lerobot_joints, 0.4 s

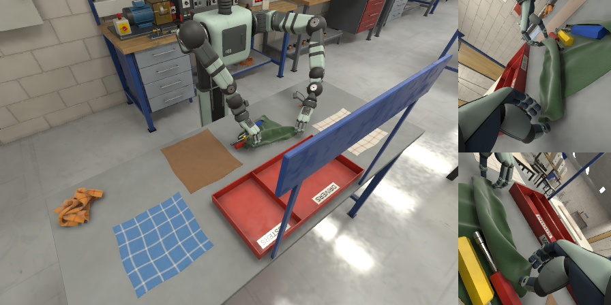R joints 120 24 20 114 11 26 -31, 506 -179 46, 0 -1 -100, 97 24 0, 26, tips 13 19 104, 18 59 105, 4 57 105, -11 57 102. L joints 100 23 36 82 -2 -12 -81, 560 75 19, 4 -8 -100, -44 89 -9, 25, tips 13 -20 104, 17 -58 105, 3 -58 105, -11 -56 102. Torso joints 783. Base. Camera 1077 -709 770, -57 40 -72, 59 81 -1
{"right_j1.pos": 120.5, "right_j2.pos": 23.9, "right_j3.pos": 19.6, "right_j4.pos": 114.1, "right_j5.pos": 11.2, "right_j6.pos": 26.1, "right_j7.pos": -31.4, "right_grip.pos": 32, "right_thumb_x.pos": 13.0, "right_thumb_y.pos": 19.3, "right_thumb_z.pos": 104.1, "right_index_x.pos": 17.7, "right_index_y.pos": 59.0, "right_index_z.pos": 104.7, "right_middle_x.pos": 3.5, "right_middle_y.pos": 57.1, "right_middle_z.pos": 105.2, "right_ring_x.pos": -10.7, "right_ring_y.pos": 57.1, "right_ring_z.pos": 102.4, "left_j1.pos": 100.2, "left_j2.pos": 23.0, "left_j3.pos": 36.2, "left_j4.pos": 82.3, "left_j5.pos": -2.2, "left_j6.pos": -12.3, "left_j7.pos": -81.2, "left_grip.pos": 31, "left_thumb_x.pos": 12.6, "left_thumb_y.pos": -20.0, "left_thumb_z.pos": 104.4, "left_index_x.pos": 17.4, "left_index_y.pos": -58.2, "left_index_z.pos": 105.4, "left_middle_x.pos": 3.3, "left_middle_y.pos": -57.9, "left_middle_z.pos": 104.8, "left_ring_x.pos": -10.6, "left_ring_y.pos": -56.1, "left_ring_z.pos": 102.0, "t1.pos": 783.3, "forward.pos": 0.0, "left.pos": 0.0, "turn_left.pos": 0.0}

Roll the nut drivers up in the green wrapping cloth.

{"right_j1.pos": 121.3, "right_j2.pos": 24.1, "right_j3.pos": 19.5, "right_j4.pos": 114.5, "right_j5.pos": 11.4, "right_j6.pos": 25.7, "right_j7.pos": -31.3, "right_grip.pos": 31, "right_thumb_x.pos": 12.7, "right_thumb_y.pos": 19.8, "right_thumb_z.pos": 104.1, "right_index_x.pos": 17.5, "right_index_y.pos": 58.3, "right_index_z.pos": 104.8, "right_middle_x.pos": 3.4, "right_middle_y.pos": 57.5, "right_middle_z.pos": 105.8, "right_ring_x.pos": -10.6, "right_ring_y.pos": 57.7, "right_ring_z.pos": 102.4, "left_j1.pos": 101.1, "left_j2.pos": 23.2, "left_j3.pos": 36.1, "left_j4.pos": 83.1, "left_j5.pos": -1.9, "left_j6.pos": -12.3, "left_j7.pos": -81.0, "left_grip.pos": 30, "left_thumb_x.pos": 12.7, "left_thumb_y.pos": -20.5, "left_thumb_z.pos": 104.5, "left_index_x.pos": 17.3, "left_index_y.pos": -58.7, "left_index_z.pos": 105.3, "left_middle_x.pos": 3.4, "left_middle_y.pos": -58.7, "left_middle_z.pos": 104.7, "left_ring_x.pos": -10.5, "left_ring_y.pos": -58.0, "left_ring_z.pos": 102.4, "t1.pos": 783.4, "forward.pos": 0.0, "left.pos": 0.0, "turn_left.pos": 0.0}
